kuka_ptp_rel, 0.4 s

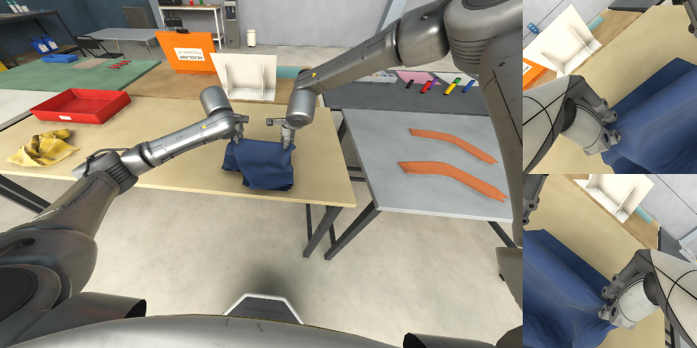R joints 113 32 -123 83 -98 36 -100, 700 -32 140, 0 0 -100, 100 8 0, 4, tips 16 33 135, 26 51 135, 9 54 137, -12 52 131. L joints 53 43 -48 107 39 -83 57, 709 161 140, 0 0 -100, -100 9 0, 3, tips 16 -35 134, 25 -54 136, 8 -56 137, -11 -53 132. Torso joints 715. Base. Head 6 49. Camera 135 9 591, 65 6 -75, 10 -100 0

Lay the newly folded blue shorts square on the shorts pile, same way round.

R: PTP_REL {A1 -3.03, A2 -1.44, A3 0.40, A4 -4.94, A5 1.18, A6 -0.91, A7 -3.44}
R: GRIP(0.5)
L: PTP_REL {A1 0.12, A2 -1.55, A3 -0.82, A4 -4.71, A5 -0.87, A6 3.09, A7 -1.73}
L: GRIP(0.0)
